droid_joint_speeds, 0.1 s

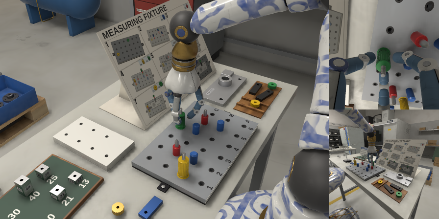R joints 81 40 77 114 -43 63 -148, 429 -157 63, 0 2 -100, -96 29 0, 33, tips 0 -25 146, 21 13 147, -22 12 147. Torso joints 472. Base. Camera 85 442 593, 45 -67 -60, -83 -55 -1

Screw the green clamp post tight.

[0.00, 0.00, 0.00, 0.00, 0.00, 0.00, 0.00, 0.76, 0.000, 0.000, 0.000, 0.000, 0.000, 0.000, 0.000, 0.000, 0.000, 0.000, 0.000, 0.000, 0.00]
